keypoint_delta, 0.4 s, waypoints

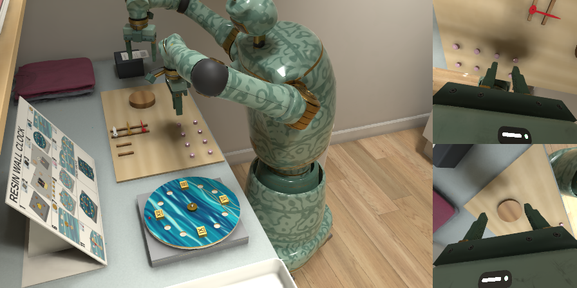R -276 657 1415, -1 100 0, 100 1 -10, 80. L -124 713 1141, 1 100 -2, -31 2 95, 32. Base. Camera 820, 0 60 80, 100 -1 0

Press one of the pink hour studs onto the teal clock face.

R500500500500500500500500500 L494555534499499502499500502 B500500500
